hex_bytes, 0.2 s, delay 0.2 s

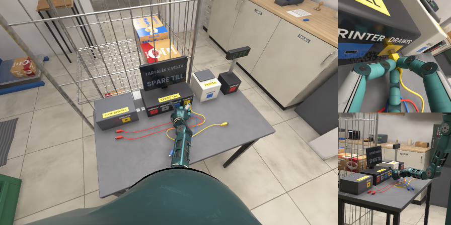R 112 718 558, 45 30 84, 89 -21 -40, 6, tips 0 -7 151, 11 6 152, -13 7 153. Base. Head 11 54. Camera 765, 0 81 58, 100 0 0

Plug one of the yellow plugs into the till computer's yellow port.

80B7DA8167F77F87F5FFF80080080080580680C800800800800800800800800
